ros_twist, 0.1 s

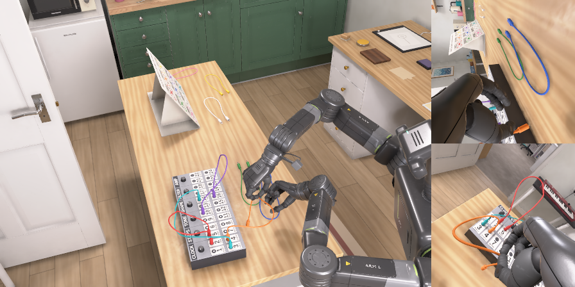R 553 -104 192, 0 0 -100, 83 56 0, 0, tips 18 40 107, 19 52 109, 6 45 63, -10 43 56, -22 42 51. L 506 -156 95, 69 25 -68, -33 95 2, 24, tips 15 -27 124, 23 -66 125, 6 -66 125, -10 -40 66, -21 -39 59. Base. Camera 535 861 1213, 11 -77 -63, -99 -9 -6

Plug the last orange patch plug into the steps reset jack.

right_twist: {linear: {x: 0.013, y: 0.001, z: -0.036}, angular: {x: 0.00, y: 0.00, z: 0.00}}
right_gripper: {position: 0.000}
right_thumb: {thumb_x: 0.000, thumb_y: 0.000, thumb_z: 0.000}
right_index: {index_x: 0.000, index_y: 0.000, index_z: 0.000}
right_middle: {middle_x: 0.000, middle_y: 0.000, middle_z: 0.000}
right_ring: {ring_x: 0.000, ring_y: 0.000, ring_z: 0.000}
right_little: {little_x: 0.000, little_y: 0.000, little_z: 0.000}
left_twist: {linear: {x: 0.013, y: 0.002, z: -0.002}, angular: {x: 0.00, y: 0.00, z: 0.00}}
left_gripper: {position: 0.025}
left_thumb: {thumb_x: 0.000, thumb_y: 0.000, thumb_z: 0.000}
left_index: {index_x: 0.000, index_y: 0.000, index_z: 0.000}
left_middle: {middle_x: 0.000, middle_y: 0.000, middle_z: 0.000}
left_ring: {ring_x: 0.000, ring_y: 0.000, ring_z: 0.000}
left_little: {little_x: 0.000, little_y: 0.000, little_z: 0.000}
cmd_vel: {linear: {x: 0.000, y: 0.000}, angular: {z: 0.00}}
